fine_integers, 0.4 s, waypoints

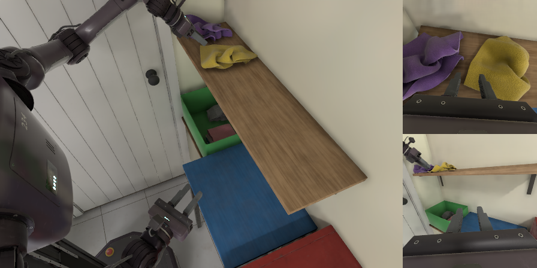R 399 -59 1133, 84 54 -9, 54 -84 0, 30. L 646 465 1239, 66 -14 -74, -8 -99 12, 38. Base. Camera 335 -364 1800, 20 58 -79, 93 -38 -5
39919,-5930,113310,-19928,-5863,-18104,3004,64576,46454,123860,28049,-414,10622,3785,0,0,0

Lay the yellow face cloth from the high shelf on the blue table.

39895,-5927,113320,-19927,-5859,-18102,3004,64825,46592,121625,28001,-418,10726,3785,-10,-2,-1
